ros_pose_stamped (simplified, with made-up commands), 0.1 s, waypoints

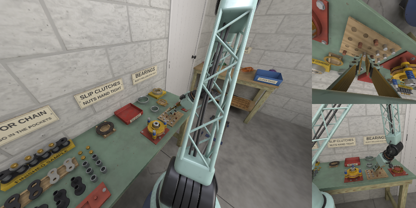R 389 -465 47, 59 25 -77, -39 92 0, 13. Base. Camera 36 144 670, 51 -60 -61, -76 -65 0
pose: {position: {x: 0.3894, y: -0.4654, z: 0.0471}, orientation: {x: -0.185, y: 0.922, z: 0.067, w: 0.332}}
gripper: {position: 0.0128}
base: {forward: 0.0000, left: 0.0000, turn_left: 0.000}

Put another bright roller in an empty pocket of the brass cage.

pose: {position: {x: 0.3899, y: -0.4666, z: 0.0609}, orientation: {x: -0.189, y: 0.920, z: 0.068, w: 0.336}}
gripper: {position: 0.0090}
base: {forward: 0.0000, left: -0.0005, turn_left: 0.000}
